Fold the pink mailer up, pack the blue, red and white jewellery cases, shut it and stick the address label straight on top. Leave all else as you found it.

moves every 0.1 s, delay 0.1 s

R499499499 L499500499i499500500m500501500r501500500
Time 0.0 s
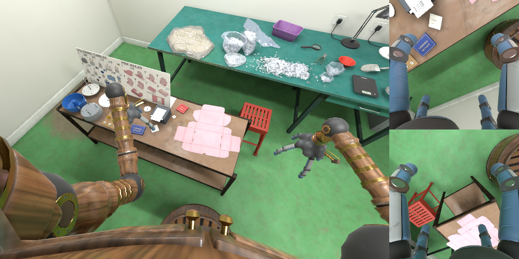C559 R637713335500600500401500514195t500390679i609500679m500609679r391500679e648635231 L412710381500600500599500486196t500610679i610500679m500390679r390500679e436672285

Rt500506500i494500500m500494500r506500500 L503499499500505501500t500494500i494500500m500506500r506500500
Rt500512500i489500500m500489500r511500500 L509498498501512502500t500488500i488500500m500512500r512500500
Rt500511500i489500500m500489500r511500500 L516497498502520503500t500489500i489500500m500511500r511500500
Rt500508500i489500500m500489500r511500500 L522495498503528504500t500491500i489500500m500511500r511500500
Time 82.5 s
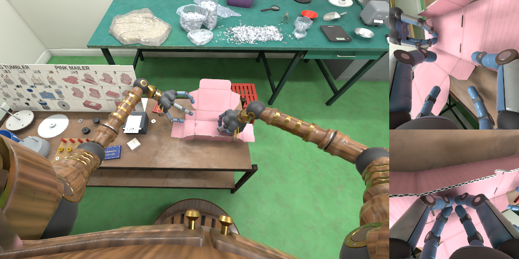C559 R540710379463589525448457574011t500486677i516500679m500517679r484498678e638623290 L490699400580559489452553430107t500563679i563500678m500437679r437500679e400652309

Rt500475510r496500502 L527499493501498500500
Rr495500502 L528499491502497500500
Rr495501502 L525500488503496500500e507512485
Rt500474510 L522500486504495500500e506514479
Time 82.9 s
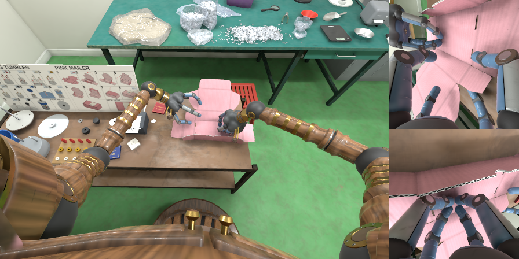C559 R540710379463589525448458574010t500487677i516500679m500517679r484498678e638623290 L502699396580559494455555430107t500563679i563500678m500437679r437500679e404657304

R497513499r495501503 L519501484506494499500e508518472
Rr495501503 L517501482510494499500r501500500
Rt500473511r494501503 L515500483513495499500
Rr494501503 L511499486514496499500r503501500
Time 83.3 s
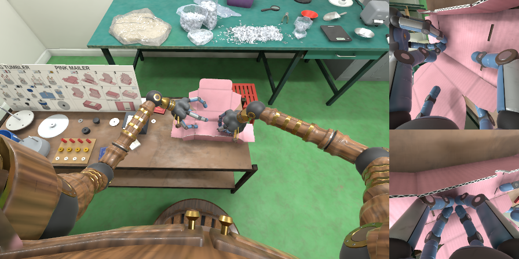C559 R540710379463589525448458574010t500487676i516500679m500517679r484499678e638623290 L510699389581558512462567436107t500563679i563500678m500437679r434500679e409666289

L507499488514497499500r504501500
Rr494501503 L505500489514498500500
Rt500472511 L504501490512498500500r505500499
Rr493501503 L503501493509499500500r506500499e531511472
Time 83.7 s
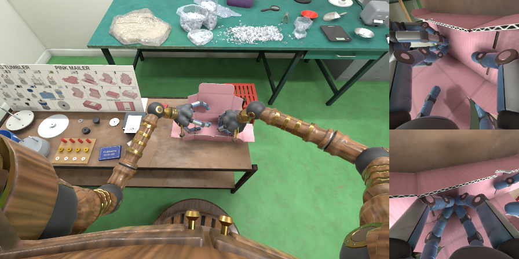C559 R540710379463589525448458574010t500487676i516500679m500517679r484500678e638624290 L511699386581554525464578448107t500563679i563500678m500437679r434501679e421674271

L502501495506500500500e526507481
Rt500471512r494500504 L501502495505500500500r506500499e514504486
L501502496506500500500r507499499e500502489
Rr494499503 L500502496506500500500e487499492
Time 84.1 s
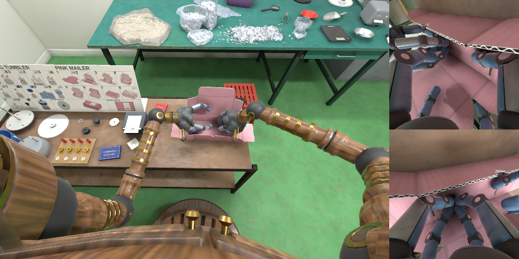C559 R540710379463589525448457574011t500486677i516500679m500517679r483501679e638623291 L512699385581550531465583456107t500563679i563500678m500437679r435500679e427676264

L500504495506500500500
Rt500471511 L500507495505500499500
L499508496504500499500t500503501r506500500e479497498
L499507498t500506501e481497501
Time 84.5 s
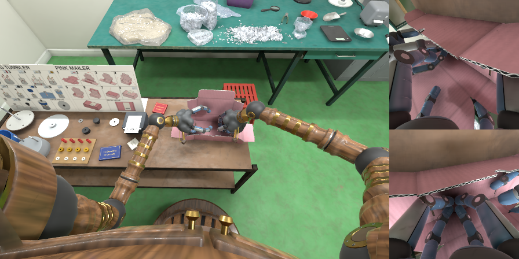C559 R540710380463589525448457574011t500486677i516500679m500517679r483501679e638624291 L512700384581548535466586462101t500557678i563500678m500437679r436498679e419675262

L500506499t500509502r506502500e488497502
Rr494499502 Lt500511502
Lt500513502
Rr495498502 Lt500515502
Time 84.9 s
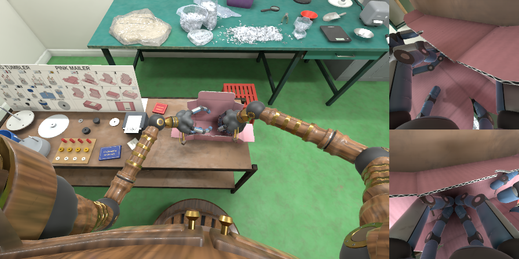C559 R540710380463589525448457574011t500486677i516500679m500517679r482501679e638624291 L512700384581548535466586463100t500556678i563500678m500437679r437498679e416674263

Rt500470511 Lt500516502r505503499
R499498500t500465511i506500500m500505500r490498502 Lt500517502
R498494499t500458510i511500500m500511500r483498502 Lt500519502r505503499
R499487498t500455505i516500500m500516500r485500499 Lt500520502
R502472496500499501500t500457501i518500500m500518500r487501498 Lt500521502r504504499
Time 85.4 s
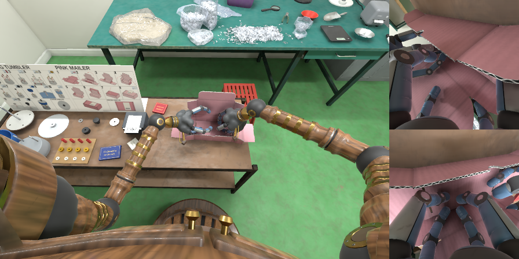C559 R540706379463589525448458574045t500461683i525500679m500526678r469499680e639622291 L512700383581548535466586462101t500557677i563500678m500437679r438499679e416674262

R510462497501497503500t500468497i519500500m500519500r487501498e516480495 Lt500522502
R522462497502494505500t500497495i519500500m500519500r485501499 Lt500523502r503503500
R535469495502490508500t500513497i514500500r487500500 Lt500524502
R545478494503487510500t500516498 Lt500524502
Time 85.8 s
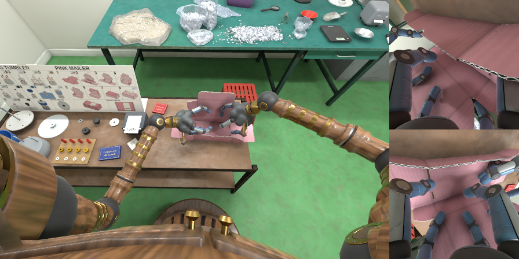C559 R548691377455586523445452568090t500438679i547500679m500547678r453500678e648614284 L512700383581547535466586462102t500558678i563500678m500437679r437501679e416674262

R549485495504486512500t500511499 Lt500525502
R546494497504485512500m500502500 Lt500526502
R541501500504485512500t500502500e496527475 Lt500527502
R535508503505485513500e482541484
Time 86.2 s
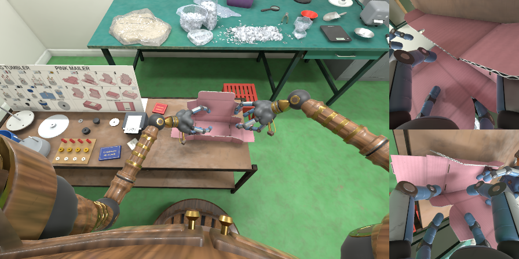C559 R567687376436575517441439552082t500449679i550500679m500551678r449500679e652618270 L512700384581548535466586463103t500559678i563500678m500437679r437502679e416674263

R529518505505484514500e472544498 Lt500528501r504500499
R524525507505483513500e470532516 Lt500528501
R514528511504486511500e473518529 Lt500528501
R500528517502492506500 Lr504499499
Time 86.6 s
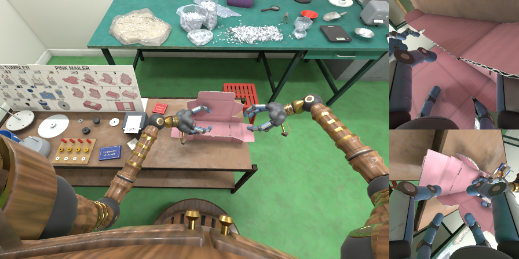C559 R578698380419559504445423532082t500449679i550500679m500551678r449500679e641632274 L512700383581548535465586463104t500560678i563500678m500437679r437501679e416674263

R493522516501497502500 L499509498501500499500
R495510508 Lt500529500
R498502501500500499500
Lr504499499
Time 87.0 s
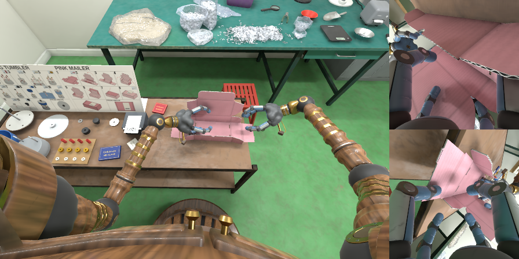C559 R576702383418558503446422531082t500449679i550500679m500551678r449500679e636633281 L512699383581547536466586463104t500560678i563500678m500437679r437501679e415674262

Lt500530501r504499500
R495499500
R488499500501500500500 Lr504499500
R480499500502500500500
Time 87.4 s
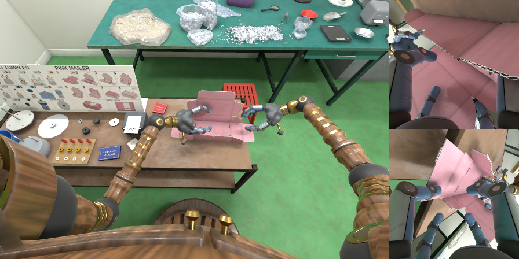C559 R574702383419558503446422531082t500449679i550500679m500551678r449500679e636634280 L512699383581547536466586463104t500560678i563500678m500437679r436500679e415674262

R473499499503500500500e496506496
R473499494502503501500e499509488 Lr504499499
R480499485499508502500e502513474
R485499481496511502500
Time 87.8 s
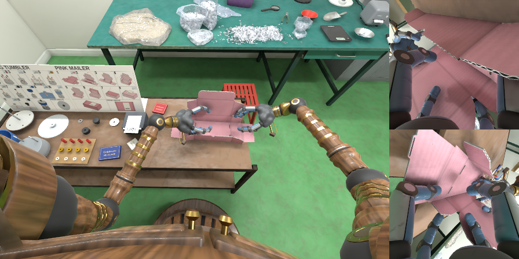C559 R563702379418557510449421534082t500449679i550500679m500551678r449500679e636638274 L512700383581547536466586463104t500560678i563500678m500437679r437500679e415674262

R484498482494513501500 Lt500531500
R480498486493514502500r501500500
R477498491492513502500r502500500
R475498495492509502500e498505494
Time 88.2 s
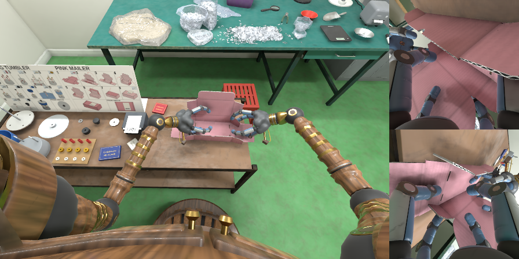C559 R556701375420557519458424550082t500449679i550500679m500551678r448499679e636644262 L512699384581547536466587463105t500561678i563500678m500437679r437500679e415674262

R475499498494506502500r503501500e498502502
R486499498496503501500e498501503
R506499497497500501500e502498500 Lr504500500
R527498495e507496494
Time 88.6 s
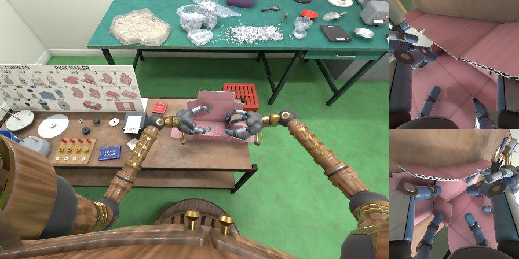C559 R552701374420557520463427558082t500449679i550500679m500551678r449500679e636643261 L512699383581547536466587463104t500561678i563500678m500437679r437499679e416674262

R543498490500500500500e510495485 Lt500531501
R542498481501501500500r499500500e511497473 Lr504501499
R530499469501503500500e508501460
R512500464500507500500e503506450
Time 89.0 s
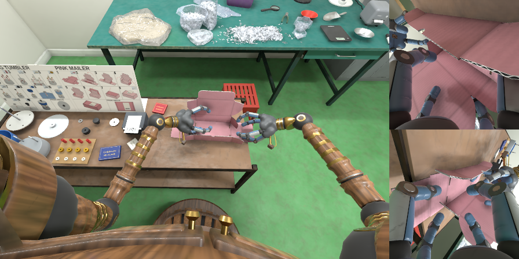C559 R568700366421556522464427558082t500449679i550500679m500551678r450500679e640643249 L512699383581547536466586463105t500561678i563500678m500437679r437500679e415674262

R495500466500511500500e497509447
R483501478500514500500e492511456
R479502496500517500500e488511471
R482501511501515500500 L499510499
